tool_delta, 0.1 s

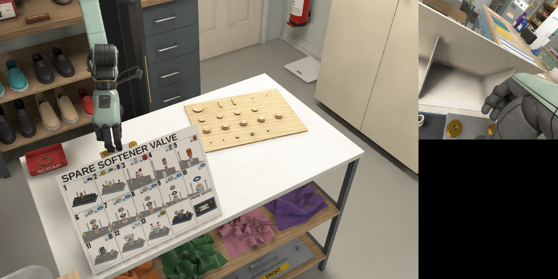R -298 860 977, -1 100 0, 2 0 -100, 38, tips 20 28 149, 31 84 149, 8 85 150, -14 48 80. Base. Camera 1042, -1 66 75, 100 1 0

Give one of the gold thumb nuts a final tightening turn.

R490505501499501483501t500500500i500500500m500500500r500500499 B500500500
